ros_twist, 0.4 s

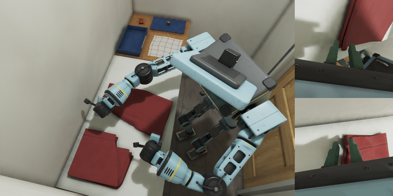R 703 -298 47, 5 -65 -76, -54 -65 53, 23. L 468 51 43, -42 -45 -79, -54 -57 62, 24. Base. Camera 660 348 1059, -22 -48 -85, -91 41 0

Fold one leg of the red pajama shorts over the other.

right_twist: {linear: {x: 0.002, y: 0.019, z: 0.059}, angular: {x: 0.14, y: -0.08, z: -0.02}}
right_gripper: {position: 0.021}
left_twist: {linear: {x: 0.016, y: 0.019, z: 0.060}, angular: {x: 0.13, y: -0.12, z: 0.00}}
left_gripper: {position: 0.021}
cmd_vel: {linear: {x: 0.000, y: 0.000}, angular: {z: 0.000}}
